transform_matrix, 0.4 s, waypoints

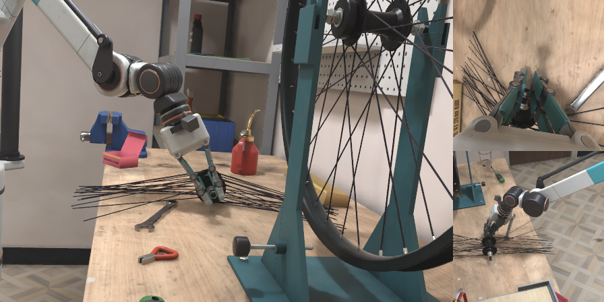R 786 120 41, 50 16 -85, -66 -56 -49, 14. Camera 1302 -673 275, -52 84 -15, 84 54 10
matrix: 0.555 -0.665 0.500 0.786 -0.813 -0.561 0.157 0.120 0.176 -0.494 -0.851 0.041; gripper: 0.014

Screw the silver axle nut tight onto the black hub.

matrix: 0.656 -0.755 0.001 0.792 -0.727 -0.632 -0.270 0.124 0.204 0.176 -0.963 0.042; gripper: 0.000
